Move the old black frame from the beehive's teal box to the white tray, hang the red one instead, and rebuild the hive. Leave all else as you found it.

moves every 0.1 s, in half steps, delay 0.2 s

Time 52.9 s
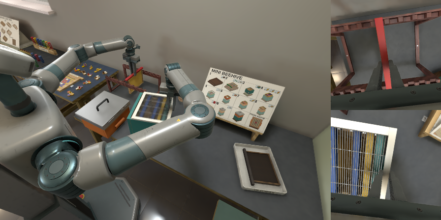C544 R512670422500600500598500480018e527600337 L435674531500600500588500452018e358613494

R605496477 L502350490e529428492
R596496478 L503350482e531424490
R575496483 L512360457502498501500e522418487
R552496485 L523372434502494501500e523408483
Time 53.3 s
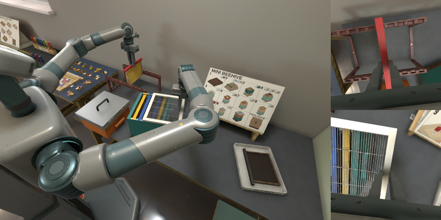C544 R529669419500600500598500480018e529601332 L435652530500600500588500452018e361602493

R529496490 L533394406502492501500e518406481
R514498492 L540416387500490500500e516420480
L546442372500488500500e521440482
L548462364498488499500e531460486
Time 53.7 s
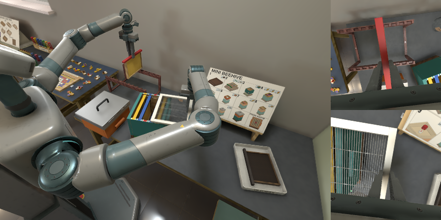C544 R537669417501600500598499480018e529601331 L439633521500600501589500455018e362588491

L550482361498488499500e538478489
L552492359498490499500e545486489
L553500358498490499500e549490488
R499496497501500503500 L554504356498490499500e554490486
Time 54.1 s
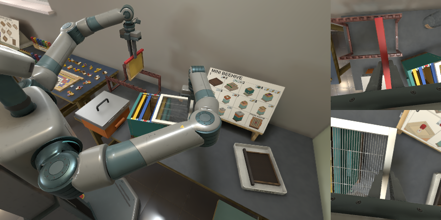C544 R537669417501600500598499480018e529601331 L446628501500600501592500460018e366583489

L552506355498490499500e562488483
L552506355500490500500
L551506357500490500500
L551506357500490500500
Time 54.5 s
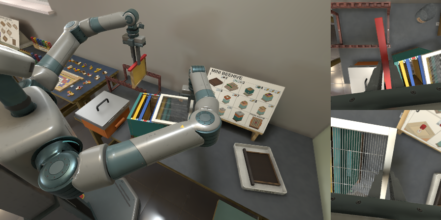C544 R538669417500600500598500480018e529601331 L455628479500600500594500465018e374580486

L550506359498488499500
L552506359498488499500e587484462
L550506359498490499500e589480456
L550504361500490500500
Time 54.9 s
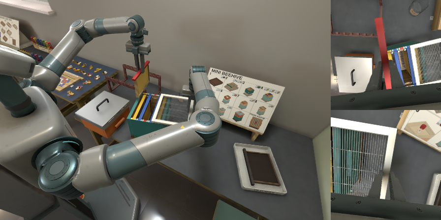C544 R538669417500600500598500480018e529601331 L463630457500600501596500471018e386578482

L547504368500490500500
L541504383
L531504411498494499500
L520502439
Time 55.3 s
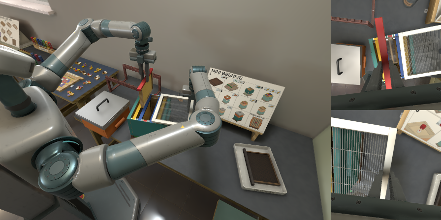C544 R538669417500600500598500480018e529601331 L472631436499600501597501477018e399574474

L509500465
hold
hold
hold
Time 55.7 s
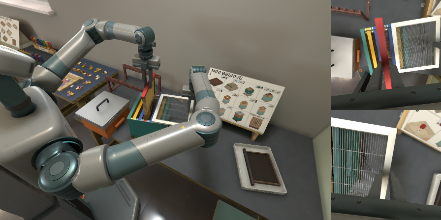C544 R538669417500600500598500480018e529601331 L476631427500600500598500479018e404574471

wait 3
R496496500
L496498500
hold
R496496500
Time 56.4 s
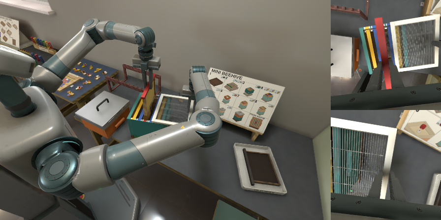C544 R538669417500600500598500480018e529601331 L476632426500600500598500478018e404574471

hold
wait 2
L498506499501498498500
L497518501
L497542501
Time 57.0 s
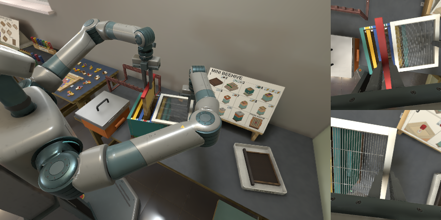C544 R537669417500600500598500480018e529601331 L475632427500600500598500479018e404574471

L497564501
L498590499e510550512
L498612499e512560515
L498624499e514568514
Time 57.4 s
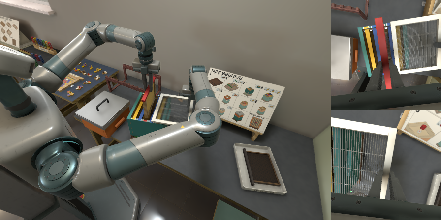C544 R537669417500600500598500480018e529601331 L476640427501600500598500479018e404579473

L498628499500498500500e514574514
L498618499e515572510
L496604499e512564509
L496582499e508552507
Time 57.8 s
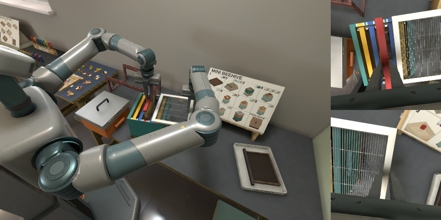C544 R537669417500600500598500480018e529601331 L476660427500600500598500480018e406589475

L496562499e507542505
L496546499e506530502
L498536499
L496530499
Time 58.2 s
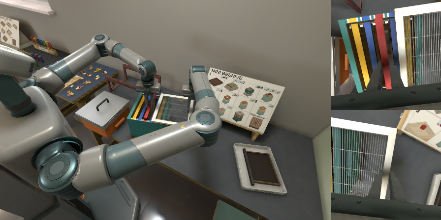C544 R537669417500600500598500480018e529601331 L476672427500600500598500480018e407596476

L498526499
hold
hold
L498502499500500500500
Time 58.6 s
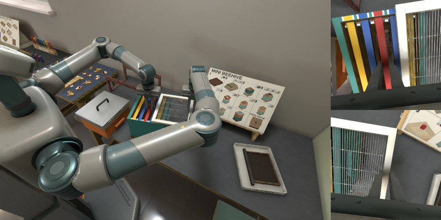C544 R537669417500600500598500480018e529601331 L476676427500600500598500480018e407598476

hold
hold
L496504499500500500510
L496504499500500500506
L498500499
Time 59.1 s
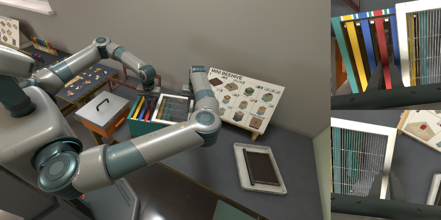C544 R537669417500600500598500480018e529601331 L476677427500600500598500480029e408599476

L498492499
L498484499
L496468499
L498452499
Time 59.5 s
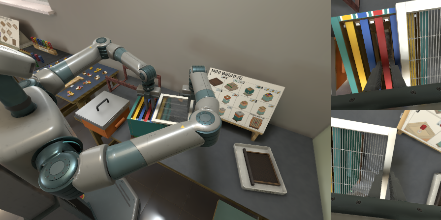C544 R537669417500600500598500480018e529601331 L476676427500600500598500480024e408598476

L498444499
L498446499
L496460499
hold
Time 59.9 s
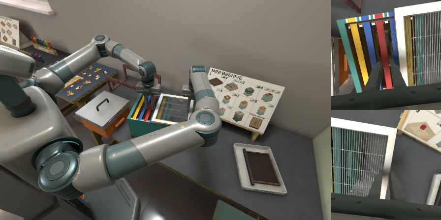C544 R537669417500600500598500480018e529601331 L476669427500600500598500480024e407595476

hold
hold
hold
L487494500
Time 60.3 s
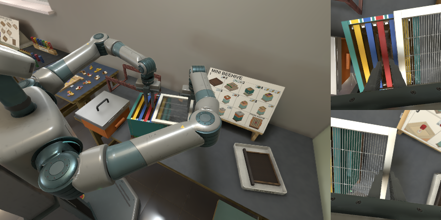C544 R537669417500600500598500480018e529601331 L476666427500600500598500480024e407593476

R494498498 L475486504
R487498500 L449476511
R475496504 L423466518502502501503
R452496508 L394462527504504501500e418472538
R429496514 L373464532507508503504
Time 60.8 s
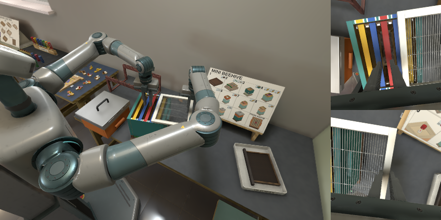C544 R536670417500600500598500480018e529601331 L470664428500600500598500480027e402591478

R408496519 L358472537511510504500
R396496521 L351482540516514504505
R389496523 L349492544518516504500
R387498522 L351496545517518506503
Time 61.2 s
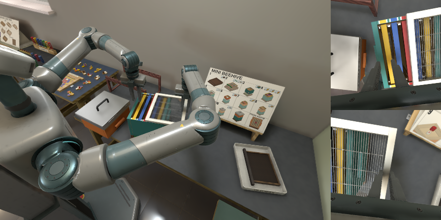C544 R525669420501600500598500480018e528601334 L450659434500600506597502475036e386587484

R392500522 L360498544517516506500
R401502519e481498544 L377498539517514506500
R422502514e483498539 L404498528513510505500
R443502509e488498527 L432498517509508505500
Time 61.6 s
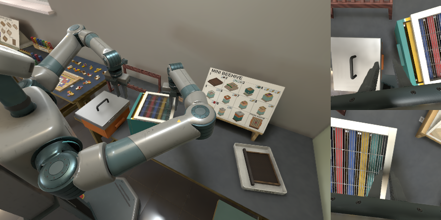C544 R508670423501600500598499480018e526601340 L428659441499599515594506467039e369586489

R469502503 L460498509
hold
R494498498
L499498497502500501500
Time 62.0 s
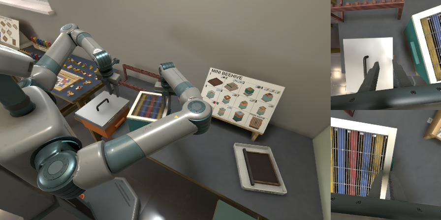C544 R501670425500600500598500480018e525600343 L419659443497598519593509464039e362586490

hold
hold
hold
L499498497
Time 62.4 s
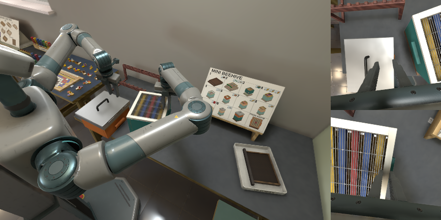C544 R501670425500600500598500480018e525600343 L419659443497598519593510464039e362586490

R501498496
L500498496
hold
hold
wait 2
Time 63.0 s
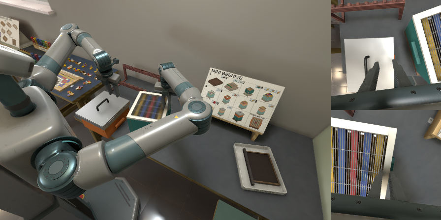C544 R501670425500600500598500480018e525600343 L419659443497598519593510464039e363586490

R499498497500500500517
hold
hold
hold
R499494497
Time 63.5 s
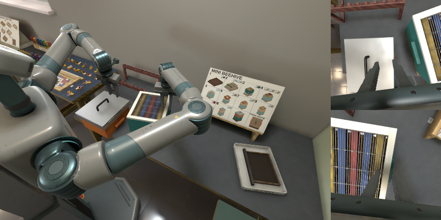C544 R501670425500600500598500480035e525600343 L419659443497598519593510464039e363586490

R499484497
R499466497
R499448497
R499440497
R499444497
